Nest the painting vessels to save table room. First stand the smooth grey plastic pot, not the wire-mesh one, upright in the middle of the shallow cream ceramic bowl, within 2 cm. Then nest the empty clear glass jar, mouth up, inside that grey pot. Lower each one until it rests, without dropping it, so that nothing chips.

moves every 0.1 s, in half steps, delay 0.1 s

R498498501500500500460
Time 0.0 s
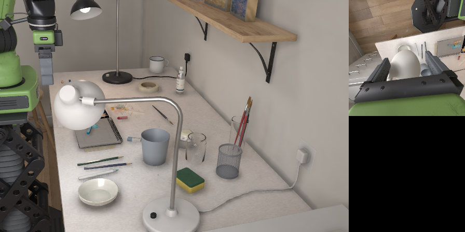C526 R419598493500600500468500595094e382522543

R498500510499500498460
R499502523500502496460
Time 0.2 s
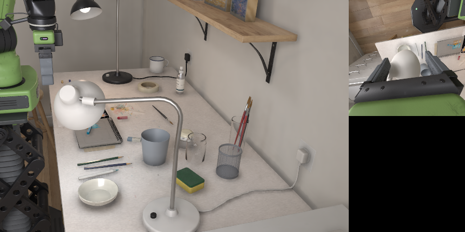C526 R419598493500600500468500595094e382522543

R499502546501504493500
R501504567501504488500
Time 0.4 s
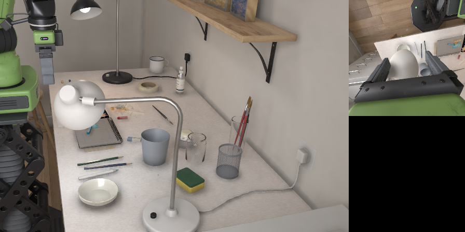C526 R419598496502600500469501595088e381521545

R504508586501504484460
R507512600502506483471
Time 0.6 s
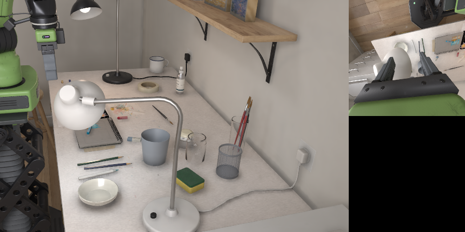C526 R420599504507600500470502595059e378519549

R517522602501508481500
R529534595502508478500
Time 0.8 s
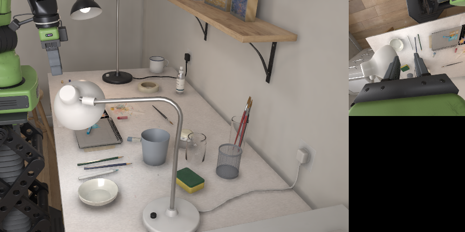C526 R421601515513599500473503596038e373516555

R543546583502508478500
R557554574502508478500
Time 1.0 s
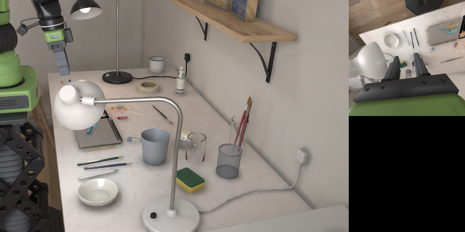C526 R425605524521598500476505597038e370515558

R564558566502508478500
R568560557502508478500
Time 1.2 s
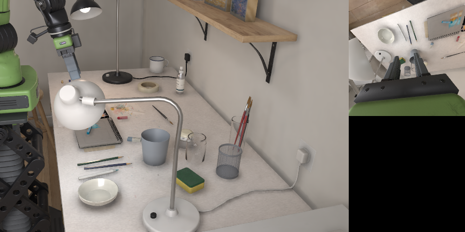C526 R431611532529596500480506598038e371515559

R570564552501506479500
R572566548501506479500
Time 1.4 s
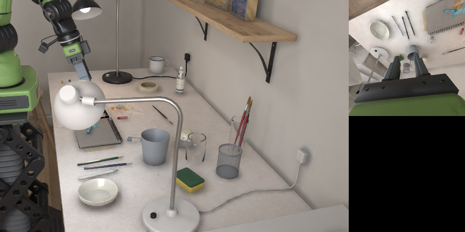C526 R439618538536593499483507598038e376516559

R574566543501508479500
R575566540502508478500
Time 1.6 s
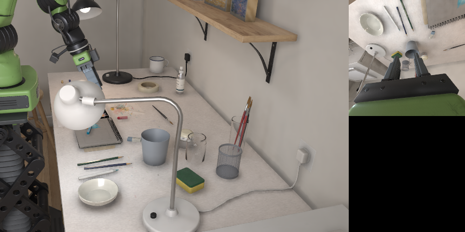C526 R446625543542591498486508599038e384519558

R576566537501506479500
R577566534501506479500
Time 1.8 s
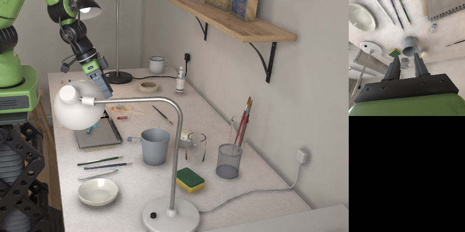C526 R454633547548588498489508599038e393523558

R577566534501508479500
R575568535501508479500
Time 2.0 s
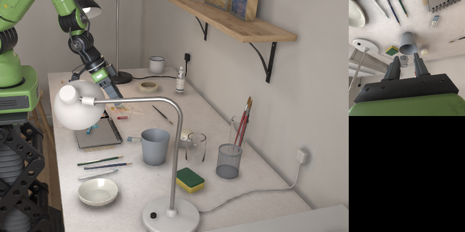C526 R463640551554584497492509599038e403529559

R576568537501506481500
R575566535501506481500
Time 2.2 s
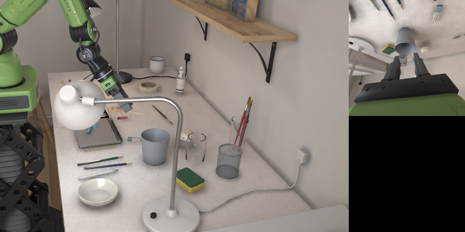C526 R471647555560580495496509599038e412537561

R568560530501508481500
R559552526501506484500
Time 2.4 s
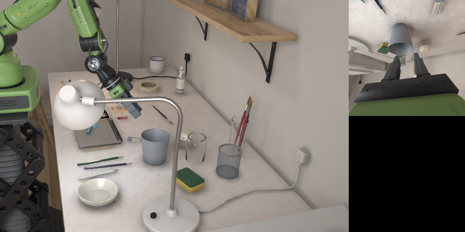C526 R479654559565576495498509600038e419545564

R544538520500504487500
R530526514
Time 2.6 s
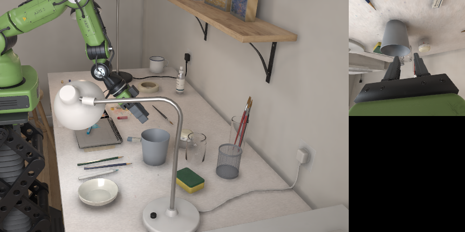C526 R484659561568573493501508600038e424553568

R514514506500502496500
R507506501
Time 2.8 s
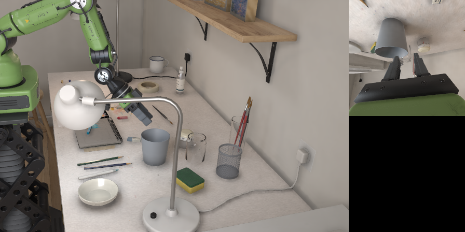C526 R487662563570571493502508600038e427557570

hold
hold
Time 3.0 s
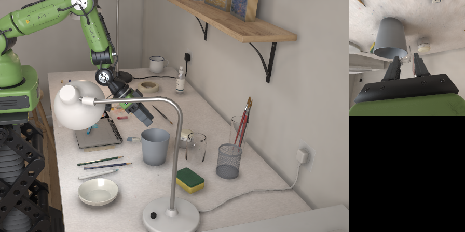C526 R488662563571571493502508600038e427558570

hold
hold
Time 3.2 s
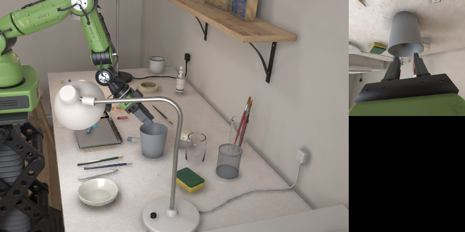C526 R488662563570571493502508600038e427559570

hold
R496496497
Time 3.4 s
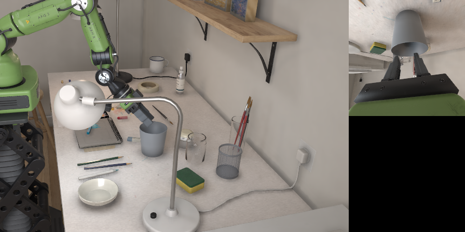C526 R488662563570571493502508600038e427559570

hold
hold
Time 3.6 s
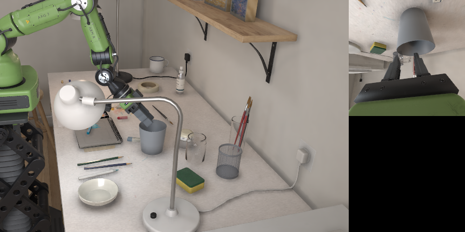C526 R487662563570571493502508600038e427559570

hold
R496488509
R493478522
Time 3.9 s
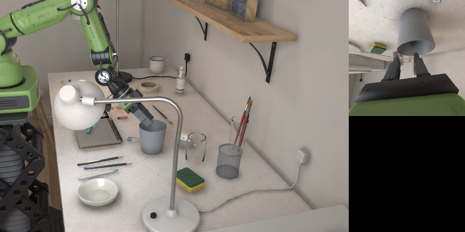C526 R487662562570571493502508600038e427558570

R488468542
R485470558
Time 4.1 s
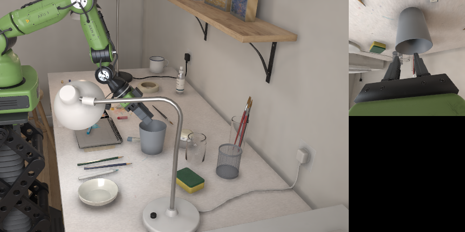C526 R487660564570571493502508600038e426557572

R485490562
R485516558
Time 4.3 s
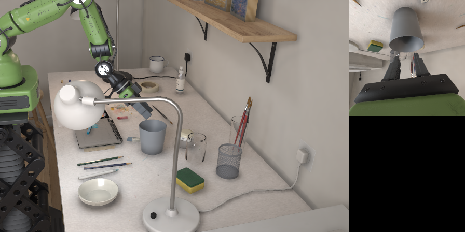C526 R486657570571570493502508600038e424554577

R490522541
R493516526
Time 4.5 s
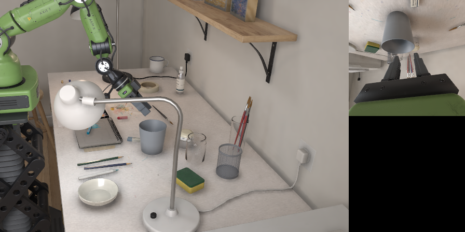C526 R484659577570571493502508600038e424555582

R495508512
hold
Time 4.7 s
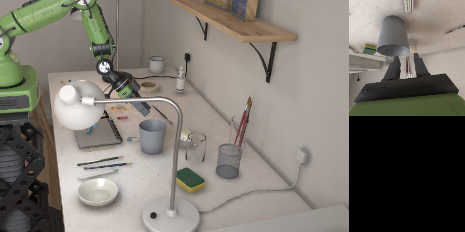C526 R484661580570571493502508600038e425557585

hold
hold
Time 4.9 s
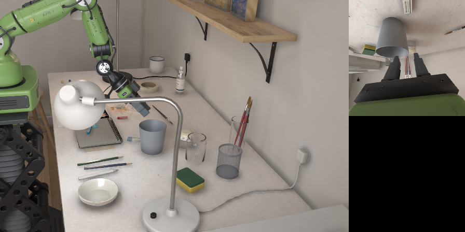C526 R483661580570571493502508600038e425557586

R509506500
R518518500
R524528499
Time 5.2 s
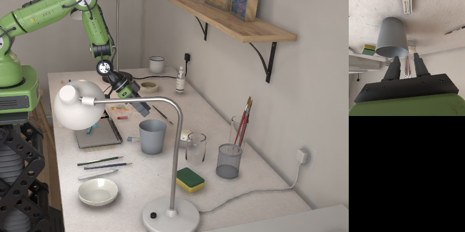C526 R484662581570571493502508600038e425558586

R527532500
R524530499
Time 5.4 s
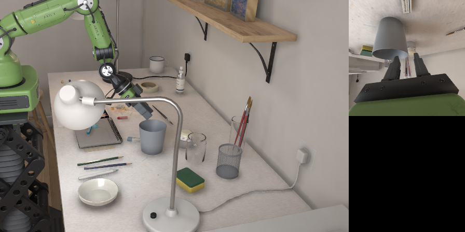C526 R487665581570571493502508600038e427561586

R519526497
R512522498
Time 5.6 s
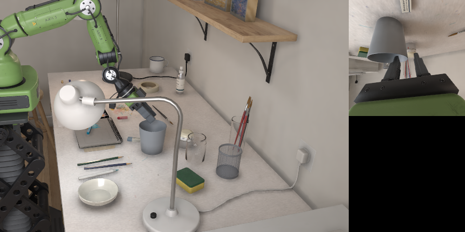C526 R490669581570571492502508600038e428565585

R508518498
R504510498
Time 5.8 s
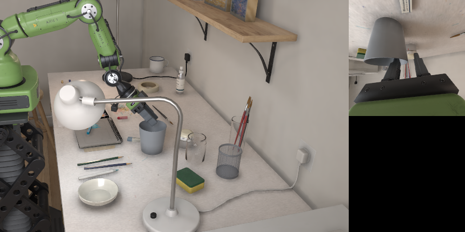C526 R491671581570571493502508600038e429568585

hold
hold
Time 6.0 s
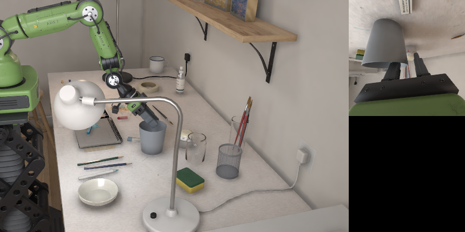C526 R492673581570571493502508600038e430570585

R497498499500500500493
hold
hold
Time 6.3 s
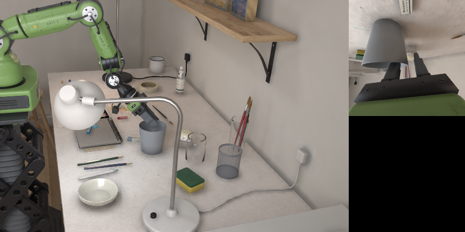C526 R492673581570571493502508600038e430570585

hold
R499498498500500500493
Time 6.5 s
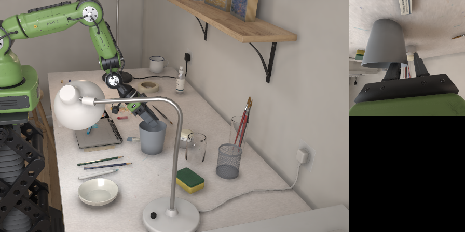C526 R492673581570571492502508600031e430570585

hold
R499498498500500500493
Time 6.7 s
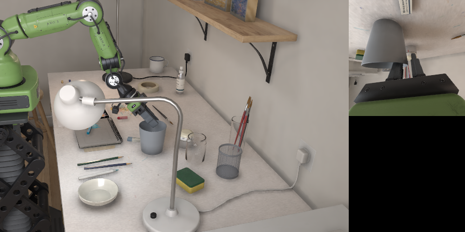C526 R492673581570571492502508600024e430570585

hold
R499496498500500500493
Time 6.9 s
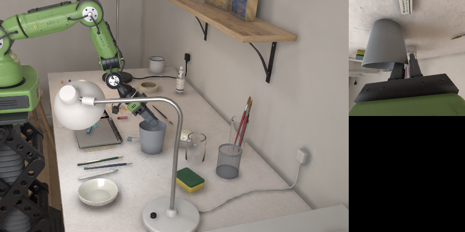C526 R492673581570571492502509600017e430570585

hold
R497498499500500500497
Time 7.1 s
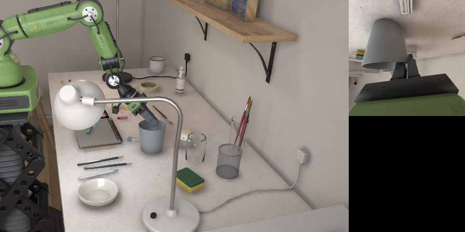C526 R492673581570571492502509600010e430570585

hold
R497496499500500500497
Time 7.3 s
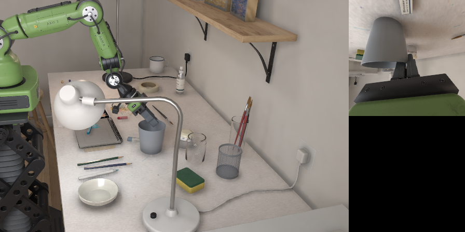C526 R492673581570571492502509600009e430570585

R499484498
R500468500
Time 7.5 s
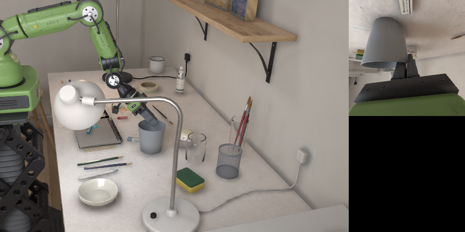C526 R492673581570571492502509600009e430570585

R499452498
R499446498
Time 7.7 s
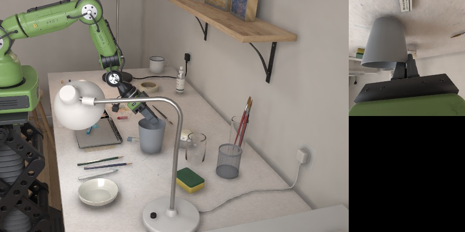C526 R492670581570571492502509600009e429567585

R499452498
R499466498
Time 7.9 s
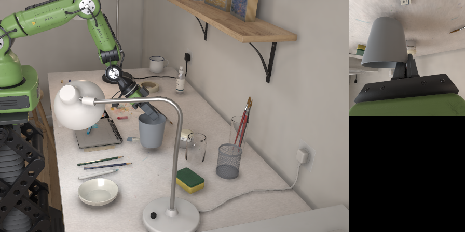C526 R492665581570571492502509600009e427562585

R499482498
R499492498
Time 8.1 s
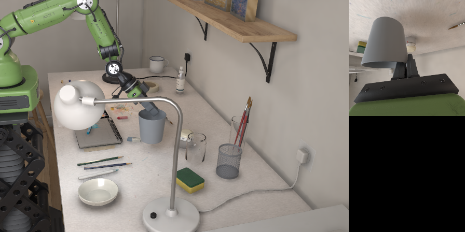C526 R492661581570571492502509600009e426559584

hold
hold
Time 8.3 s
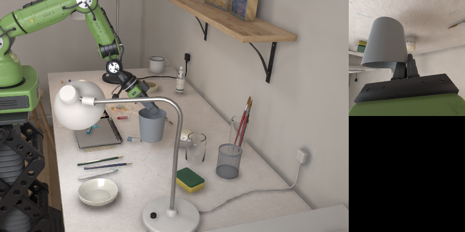C526 R492660581570571492502509600009e426559584

R493498483499504498500
R486498464499508498500
R478500440500514500500
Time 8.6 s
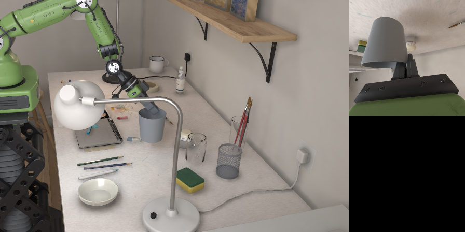C526 R492660580570571492503509600009e426559584

R471500418500518500500
R464500401500522500500
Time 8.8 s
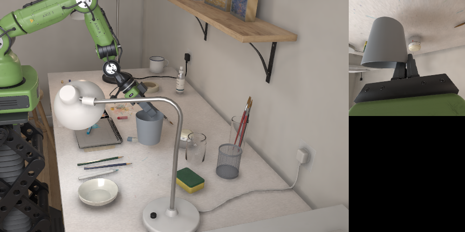C526 R490661574570570488508509599009e426558582

R460500392500526500500
R457500387500528500500
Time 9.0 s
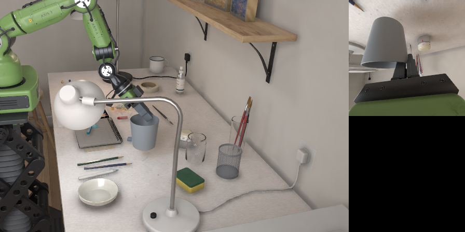C526 R486661564569570483515509598009e426558579

R458500389500528500500
R459500386500526500500
